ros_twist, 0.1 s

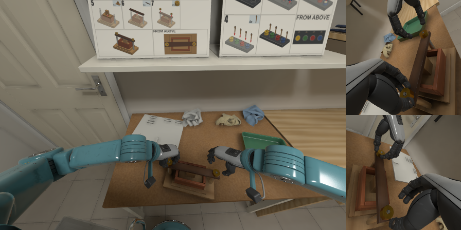R 366 -125 168, 0 0 -100, 69 72 0, 44, tips 14 17 125, 24 76 125, 6 76 126. L 356 67 143, 1 0 -100, -71 70 -1, 19, tips 14 -29 124, 24 -61 124, 6 -64 125. Base. Head 11 43. Camera 144 15 625, 72 13 -68, 18 -98 0

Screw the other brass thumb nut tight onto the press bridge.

right_twist: {linear: {x: -0.005, y: 0.000, z: -0.004}, angular: {x: 0.00, y: 0.00, z: 0.15}}
right_gripper: {position: 0.044}
right_thumb: {thumb_x: 0.000, thumb_y: 0.000, thumb_z: 0.000}
right_index: {index_x: 0.000, index_y: 0.000, index_z: 0.000}
right_middle: {middle_x: 0.000, middle_y: 0.000, middle_z: 0.000}
left_twist: {linear: {x: 0.000, y: 0.000, z: 0.000}, angular: {x: 0.00, y: 0.00, z: 0.00}}
left_gripper: {position: 0.003}
left_thumb: {thumb_x: 0.000, thumb_y: 0.000, thumb_z: 0.000}
left_index: {index_x: 0.000, index_y: 0.000, index_z: 0.000}
left_middle: {middle_x: 0.000, middle_y: 0.000, middle_z: 0.000}
cmd_vel: {linear: {x: 0.000, y: 0.000}, angular: {z: 0.00}}
head: {pan: 0.00, tilt: 0.00}
